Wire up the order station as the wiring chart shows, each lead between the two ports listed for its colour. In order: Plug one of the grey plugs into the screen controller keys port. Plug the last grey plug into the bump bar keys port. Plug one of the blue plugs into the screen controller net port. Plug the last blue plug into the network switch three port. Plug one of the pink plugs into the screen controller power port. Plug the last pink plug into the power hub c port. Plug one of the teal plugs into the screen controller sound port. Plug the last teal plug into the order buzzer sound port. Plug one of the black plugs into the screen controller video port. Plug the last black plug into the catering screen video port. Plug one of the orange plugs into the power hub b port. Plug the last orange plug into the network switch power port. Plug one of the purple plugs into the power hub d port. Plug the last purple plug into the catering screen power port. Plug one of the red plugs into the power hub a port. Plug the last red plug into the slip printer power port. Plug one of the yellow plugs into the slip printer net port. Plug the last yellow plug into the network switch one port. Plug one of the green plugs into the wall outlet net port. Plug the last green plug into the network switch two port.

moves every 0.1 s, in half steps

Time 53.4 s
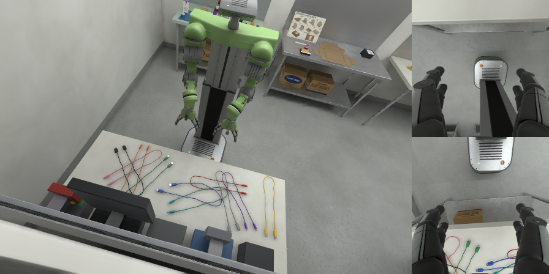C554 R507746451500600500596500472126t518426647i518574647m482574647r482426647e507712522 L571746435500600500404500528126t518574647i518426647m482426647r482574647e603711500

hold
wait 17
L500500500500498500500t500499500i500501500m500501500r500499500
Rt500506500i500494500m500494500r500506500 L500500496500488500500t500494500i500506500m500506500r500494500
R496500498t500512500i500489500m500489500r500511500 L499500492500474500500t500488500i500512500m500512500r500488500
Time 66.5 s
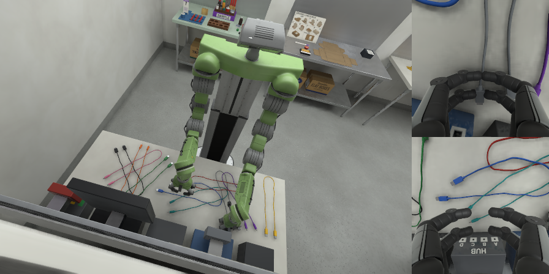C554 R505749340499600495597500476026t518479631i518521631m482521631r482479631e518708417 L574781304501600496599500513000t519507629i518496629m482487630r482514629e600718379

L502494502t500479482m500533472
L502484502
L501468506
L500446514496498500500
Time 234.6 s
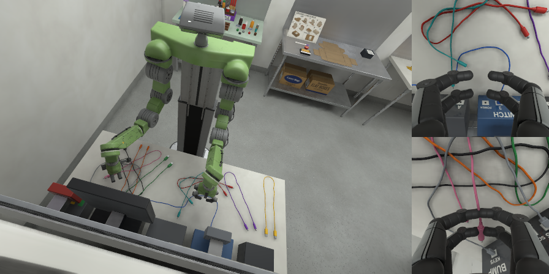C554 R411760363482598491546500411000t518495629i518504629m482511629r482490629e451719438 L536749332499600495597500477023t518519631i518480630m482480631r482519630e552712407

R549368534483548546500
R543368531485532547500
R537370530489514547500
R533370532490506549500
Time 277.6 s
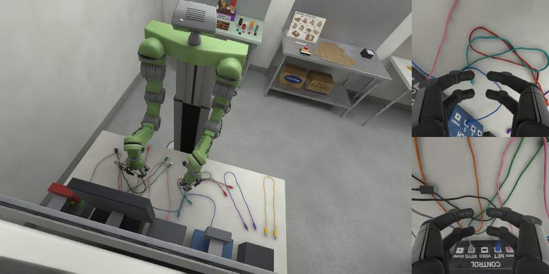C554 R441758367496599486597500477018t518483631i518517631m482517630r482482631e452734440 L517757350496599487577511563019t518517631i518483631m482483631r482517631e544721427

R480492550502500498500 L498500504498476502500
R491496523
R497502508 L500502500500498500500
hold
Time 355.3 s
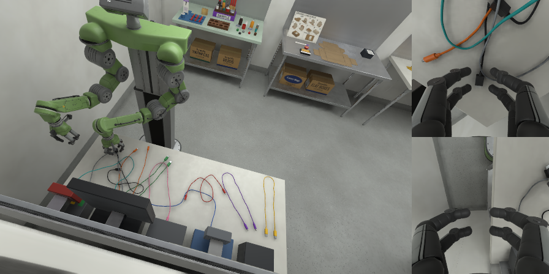C554 R339748405499600495597500476030t518477631i518523630m482523630r482477630e373714472 L398770407500600501414500448033t519525647i518475647m482475647r482524647e459718452

L499504508483506490500
L497506512470512485500
L496510514462518482500
L497518512471514487500
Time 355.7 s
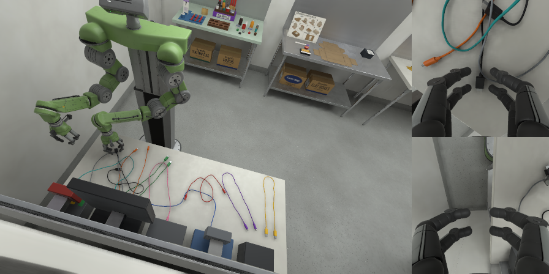C554 R339748405499600495597500476030t518477631i518523630m482523630r482477630e373714472 L397771408509598482411500455033t519525647i518475647m482475647r482524647e458719457

L499524506
L500520502
L502514500
L502508502500500500500
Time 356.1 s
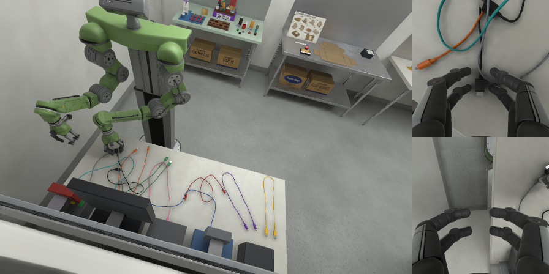C554 R339748405499600495597500476030t518477631i518523630m482523630r482477630e373714472 L397775409511597477409500457033t519525647i518475647m482475647r482524647e459721458

hold
Lr500501500
hold
Lt500496500i500503500m500503500r500497500
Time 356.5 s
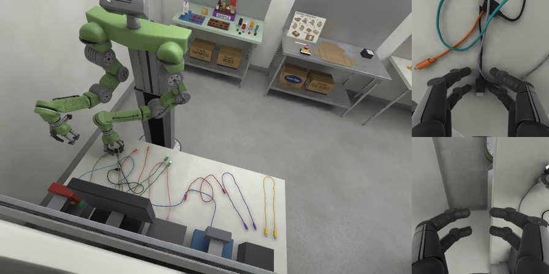C554 R339748405499600495597500476030t518477631i518523630m482523630r482477630e373714472 L397776409511597476409500458033t519525647i518475647m482475647r482525646e459721458

Lt500494500i500505500m500505500r500495500
Li500505500
Lt500494500i500505500m500505500r500495500
Lt500494500i500505500m500505500r500495500
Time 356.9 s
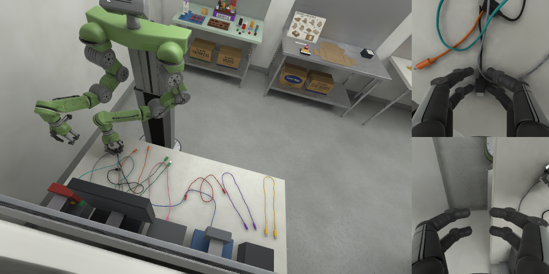C554 R339748405499600495597500476030t518477631i518523630m482523630r482477630e373714472 L397776409511597477409500458020t519517647i518481647m482480647r482519646e459721458

Lt500494500i500505500m500505500r500495500
Lt500494500i500505500m500505500r500495500
Lt500494500i500505500m500505500r500495500
Lt500494500i500505500m500500499r500501500
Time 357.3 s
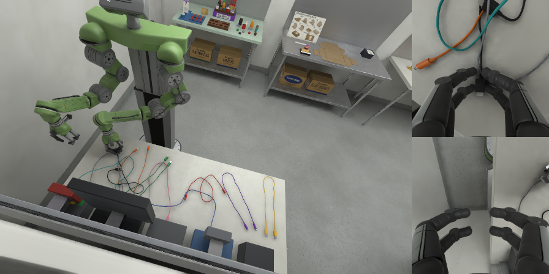C554 R339748405499600495597500476030t518477631i518523630m482523630r482477630e373714472 L397776409511597477409500458007t519510647i518487647m482483647r482516647e459721458

Lt500494500i500505500m500500499r500501500
Li500505500
Lt500497500i500505500
Li500505500m500500501
Lt500494497i500507497m500507498r500493498
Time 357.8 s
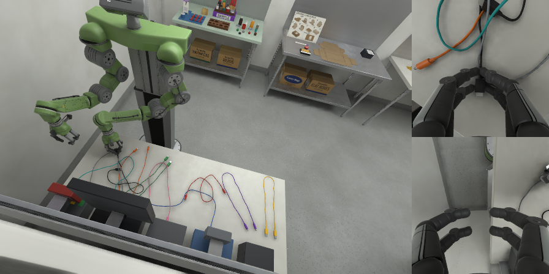C554 R339748405499600495597500476030t518477631i518523630m482523630r482477630e373714472 L397776409511597477409500458000t519505647i518492647m482482647r482517647e459721458

Lt500482490i500524486m500525489r500475489
L500498504t500487493i500517490m500518492r500482492
L497496510t500495498i500507497m500506498r500493498
L494494519t500498499i500503498m500503499r500497499
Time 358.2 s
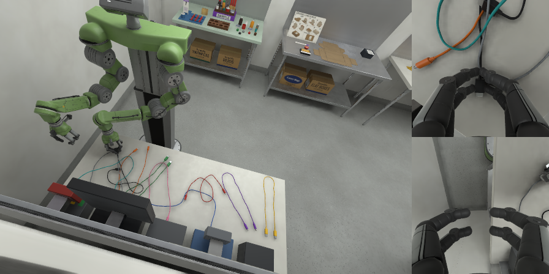C554 R339748405499600495597500476030t518477631i518523630m482523630r482477630e373714472 L396775410511597476409500458000t519504646i518492646m482484646r482515646e459721458

L489496529i500503499
L486498535t500498498i500503498
L484500538
L484500536
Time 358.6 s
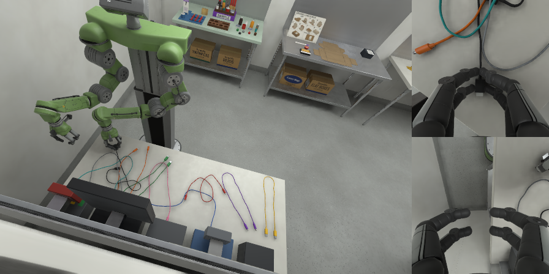C554 R339748405499600495597500476030t518477631i518523630m482523630r482477630e373714472 L393775417511596476409500458000t519504646i518492646m482483646r482516646e458721459

L486500533
L491500523t500498499
L496502514
L499502506
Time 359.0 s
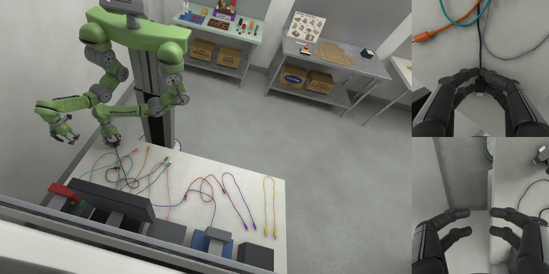C554 R339748405499600495597500476030t518477631i518523630m482523630r482477630e373714472 L391776421511596476409500458000t519505646i518492646m482483646r482516646e457721460

hold
hold
Li500503499
Lt500504500i500498500m500501499r500499499
Lt500514501i500489501m500496500r500505500
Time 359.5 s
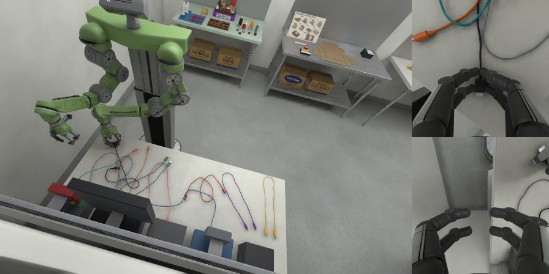C554 R339748405499600495597500476030t518477631i518523630m482523630r482477630e373714472 L391776421511597476409500458000t519507646i518491646m482483646r482516646e457721460

Lt500520501i500483501m500493501r500509501
Lt500517501m500492501r500509501
Lt500509500m500493501r500508501
Lm500494500r500506500
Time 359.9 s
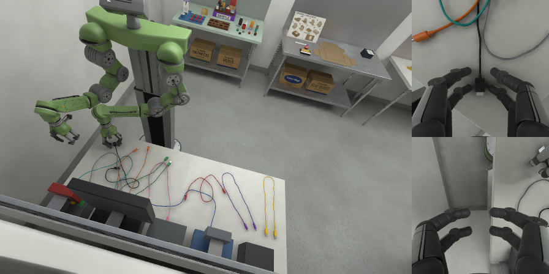C554 R339748405499600495597500476030t518477631i518523630m482523630r482477630e373714472 L391776421511597477409500458034t519526647i518475647m482476647r482524647e457721460

Lr500505500
L502498502t500499500
L502488500
L502476498502500502500m500501500r500500501
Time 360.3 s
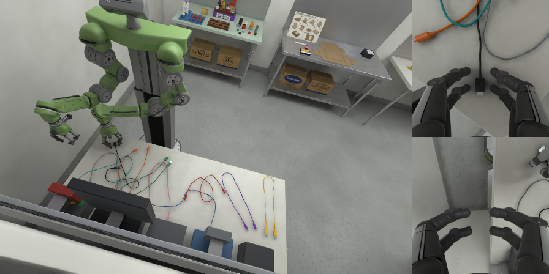C554 R339748405499600495597500476030t518477631i518523630m482523630r482477630e373714472 L391774421511597477409500458034t519525647i518475647m482473647r482528647e457720460

L505472492517500508500m500502500r500498500
L509478489532500516500r500497500
L510484487532500516500
L507492489525500511500
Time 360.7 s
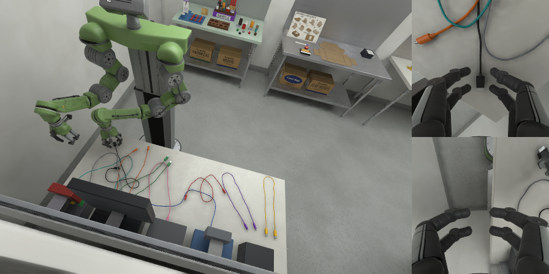C554 R339748405499600495597500476030t518477631i518523630m482523630r482477630e373714472 L392770419502600496409500458034t519525647i518474647m482475646r482526647e459719458

L503494494515500508500
hold
hold
hold
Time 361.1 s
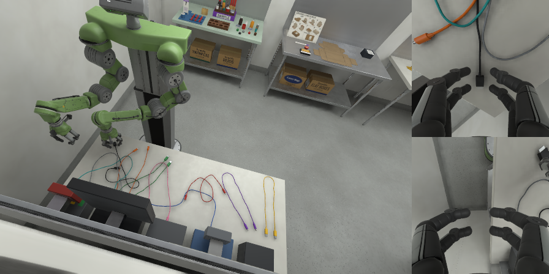C554 R339748405499600495597500476030t518477631i518523630m482523630r482477630e373714472 L392770419499600501409500458034t519525647i518474647m482475646r482525647e459719456

L502506500
L504514500500498500500
L504522500
L502528500498498500500
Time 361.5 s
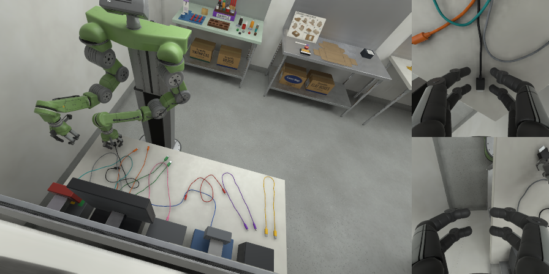C554 R339748405499600495597500476030t518477631i518523630m482523630r482477630e373714472 L392773419500600501410500457034t519525647i518474647m482475646r482525647e459720456

L502524500498498500500
L502518502500498500500
hold
L502502500
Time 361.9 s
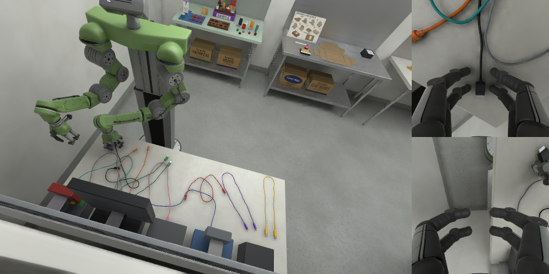C554 R339748405499600495597500476030t518477631i518523630m482523630r482477630e373714472 L392777419500600501410500456034t519525647i518474647m482475646r482525647e459722456

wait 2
Lt500497500i500504500m500502500r500497500
Lt500495500i500506500m500505500r500495500
Lt500495500r500495500
Lt500495500i500506500m500505500r500495500
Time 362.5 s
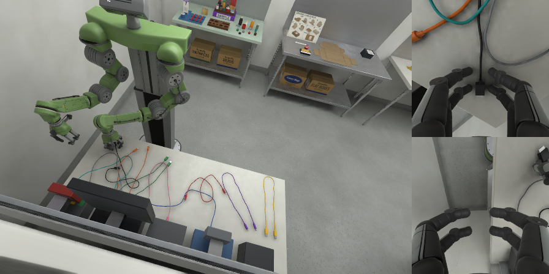C554 R339748405499600495597500476030t518477631i518523630m482523630r482477630e373714472 L392777418500600500410500456025t519520647i518479647m482478646r482521647e459722456

Lt500495500i500506500m500505500r500495500
Lt500495500i500506500m500505500r500495500
Lt500495500i500506500m500505500r500495500
Lt500495500i500506500m500505500r500494500
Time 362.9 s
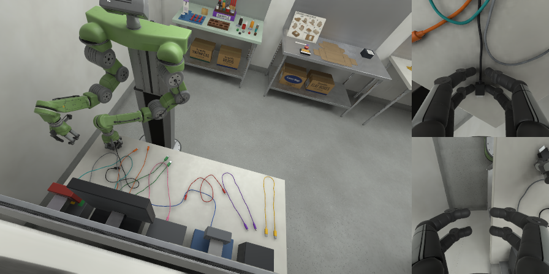C554 R339748405499600495597500476030t518477631i518523630m482523630r482477630e373714472 L392777418500600500410500456013t519514647i518486647m482483647r482517647e459722456

Lt500495500i500506500m500500499r500499500
Lt500495500i500506500m500500499
L502500502t500495500i500506500r500500499
Lt500495500i500506499
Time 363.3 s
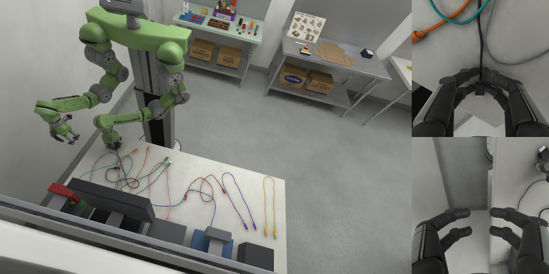C554 R339748405499600495597500476030t518477631i518523630m482523630r482477630e373714472 L392777418500600500410500456001t519508647i518492647m482482646r482517647e459722456

Lt500494499i500507499m500500501
Lt500493499i500508499
Lt500491496i500513494m500510497r500489496
Lt500475485i500535477m500533482r500466482
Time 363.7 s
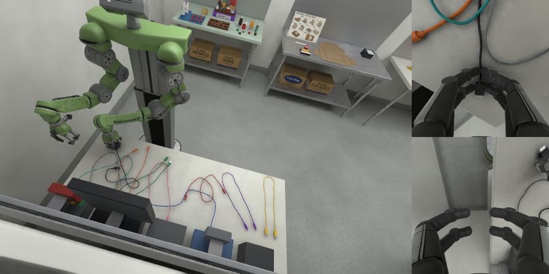C554 R339748405499600495597500476030t518477631i518523630m482523630r482477630e373714472 L392776419500600500410500456000t519507648i518492649m482483647r482516647e459722456

Lt500462471i500550455m500549464r500451463
Lt500459466i500553447m500552457r500448456
Lt500461469i500550450m500551459r500449457
L502490502
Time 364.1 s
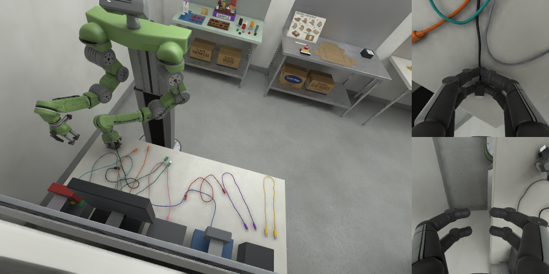C554 R339748405499600495597500476030t518477631i518523630m482523630r482477630e373714472 L392777419500600500410500456000t519504646i518496646m482485645r482514646e459722457

L502478502500498500500
L508458505500492500500
L515444510504480502500
L532434518508454505500
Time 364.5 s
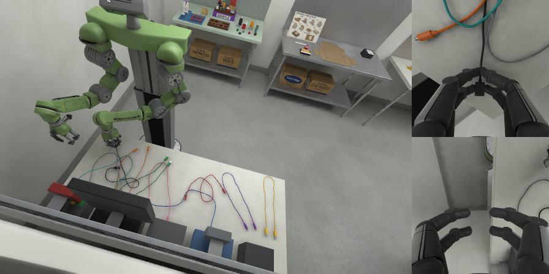C554 R339748405499600495597500476030t518477631i518523630m482523630r482477630e373714472 L394769419499600501414500450000t519504646i518496646m482485645r482514646e460719457

L547432525511428509500
L557432530511414511500
L561432531511412513500e562498535
L559432527508414517500e564500539
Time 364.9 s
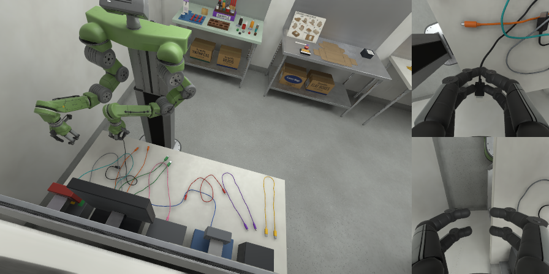C554 R339748405499600495597500476030t518477631i518523630m482523630r482477630e373714472 L404755425488599505455499411000t519504646i518496646m482485645r482514646e472719463

L556432520508414519500
L555434516506414523500
L555432510501414526500
L554432504495416526500
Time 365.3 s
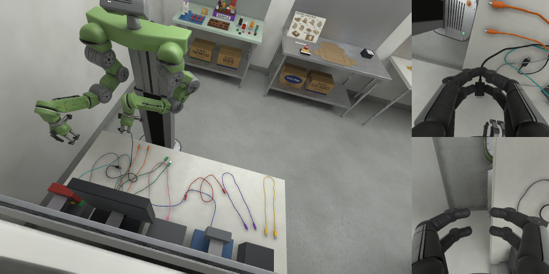C554 R339748405499600495597500476030t518477631i518523630m482523630r482477630e373714472 L415740428470595494515499401000t519504646i518496646m482485645r482514646e485722472

L551430498491416525500
L547422489485418528500
L546414481478422532500
L543408473470422531500
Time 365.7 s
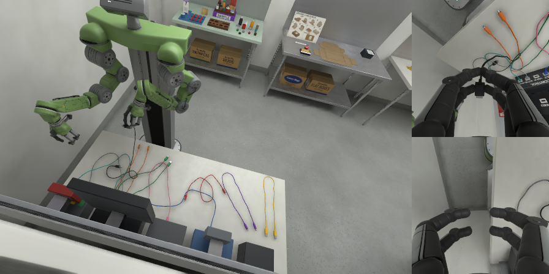C554 R339748405499600495597500476030t518477631i518523630m482523630r482477630e373714472 L425723424462585464568499427000t519504646i518496646m482485645r482514646e492726477

L538408466465422526500
L532406461462424520500
L527400457460426516500
L520390450460434512500
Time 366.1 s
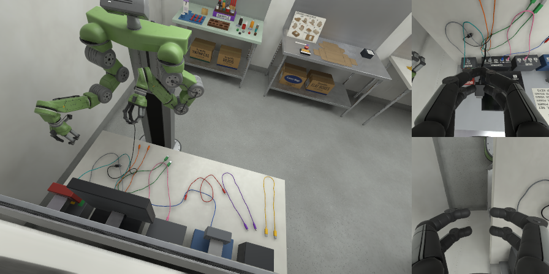C554 R339748405499600495597500476030t518477631i518523630m482523630r482477630e373714472 L433703415481566427596499473000t519504646i518496646m482485645r482514646e492722471

L514382443463442506500e400468481
L511378439464444500500e366480477
L507380438464446498500
L503380440466448494500
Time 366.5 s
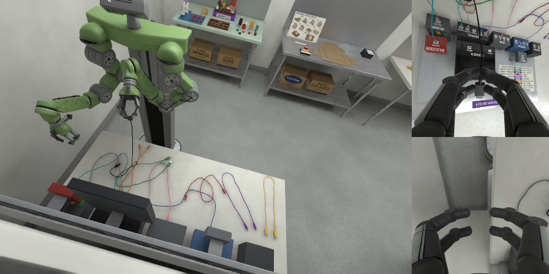C554 R339748405499600495597500476030t518477631i518523630m482523630r482477630e373714472 L436678402513545412599499514000t519504646i518496646m482485645r482514646e468715466

L501378440469450492500
L498378443475454493500
L494378447479460492500
L491378451481462490500
